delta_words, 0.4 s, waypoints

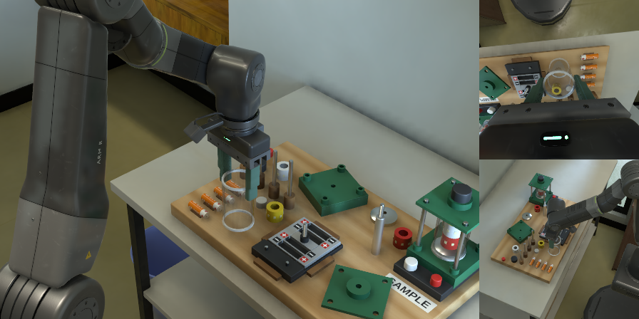R -2 803 1017, 0 100 0, -66 0 75, 58. Base. Camera 946, 0 59 80, 100 0 0

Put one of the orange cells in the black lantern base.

R right 2 down 11 near 15 tipaway 0 close 4 B500500500
